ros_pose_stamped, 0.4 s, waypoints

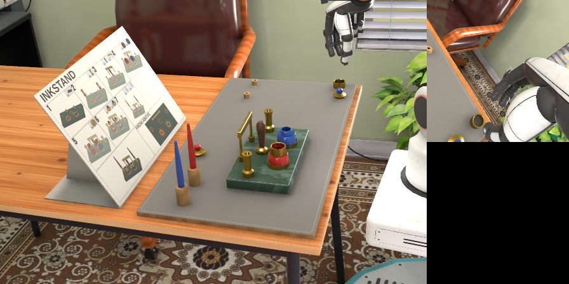R 382 -376 854, 0 0 -100, 58 -82 0, 44, tips 21 34 176, 33 100 178, 9 99 178, -14 57 93, -30 55 85. Camera -6 1199 1513, 40 -77 -50, -91 -41 -8
pose: {position: {x: 0.3821, y: -0.3758, z: 0.8541}, orientation: {x: -0.953, y: -0.302, z: 0.001, w: 0.001}}
gripper: {position: 0.0444}
thumb: {thumb_x: 0.0212, thumb_y: 0.0337, thumb_z: 0.1764}
index: {index_x: 0.0333, index_y: 0.0997, index_z: 0.1783}
middle: {middle_x: 0.0090, middle_y: 0.0992, middle_z: 0.1779}
ring: {ring_x: -0.0137, ring_y: 0.0575, ring_z: 0.0932}
little: {little_x: -0.0299, little_y: 0.0549, little_z: 0.0849}

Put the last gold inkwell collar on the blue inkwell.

pose: {position: {x: 0.3821, y: -0.3761, z: 0.7725}, orientation: {x: -0.953, y: -0.302, z: 0.001, w: 0.001}}
gripper: {position: 0.0446}
thumb: {thumb_x: 0.0213, thumb_y: 0.0341, thumb_z: 0.1764}
index: {index_x: 0.0333, index_y: 0.0995, index_z: 0.1783}
middle: {middle_x: 0.0090, middle_y: 0.0991, middle_z: 0.1780}
ring: {ring_x: -0.0138, ring_y: 0.0579, ring_z: 0.0926}
little: {little_x: -0.0295, little_y: 0.0550, little_z: 0.0849}
